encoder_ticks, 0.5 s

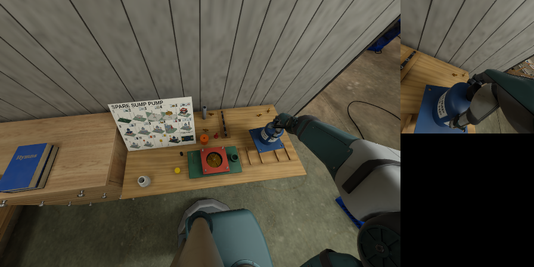R joints -59 26 104 13 0, 350 517 1067, 0 0 -100, 51 86 0, 75, tips 15 0 125, 25 91 125, 6 90 125. Torso joints 703. Base. Head 83 62. Camera -49 239 1635, 5 47 -88, 99 -12 0
1373,2341,3233,2198,2046,75,15,0,125,25,91,125,6,90,125,703,0,0,2048,2994,2753

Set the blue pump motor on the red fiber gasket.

1371,2332,3235,2204,2047,60,18,48,118,22,65,123,6,66,120,703,-88,0,2048,2993,2753
